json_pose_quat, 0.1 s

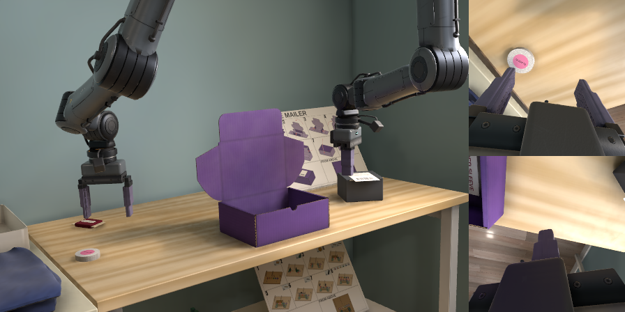R 359 -248 135, 0 1 -100, 63 -78 -1, 0. L 355 414 110, 1 -1 -100, -38 -92 1, 92. Base. Camera -914 531 450, 93 -33 -17, -34 -94 -4
{"right": {"position": [0.359, -0.248, 0.135], "rotation": [0.005, -0.942, -0.335, -0.003], "gripper": 0.000}, "left": {"position": [0.355, 0.414, 0.110], "rotation": [0.006, 0.981, -0.194, 0.004], "gripper": 0.092}, "base": [0.000, 0.000, 0.000]}

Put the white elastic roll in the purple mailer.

{"left": {"position": [0.365, 0.450, 0.074], "rotation": [0.006, 0.991, -0.133, 0.004]}}
